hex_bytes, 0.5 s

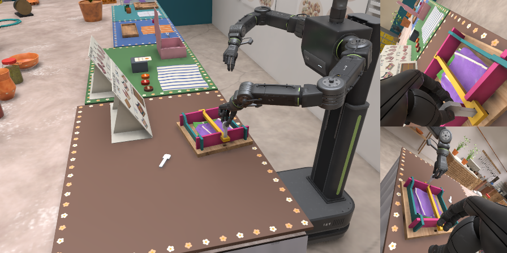R 201 620 1585, -6 99 -16, -38 -17 -91, 30, tips 12 18 105, 20 61 106, 6 61 106, -8 34 56, -17 33 50. L 138 715 1192, -23 97 -11, 36 -2 -93, 3, tips 12 -31 105, 20 -47 105, 4 -46 105, -9 -36 47, -19 -36 42. Base. Camera 851, -1 52 85, 100 2 0

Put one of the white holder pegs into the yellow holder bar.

8008008008008008009FB80080080080080080080080080080080080080080080085B7F6946800800800FFF800800800800800800800800800800800800800800800800800800
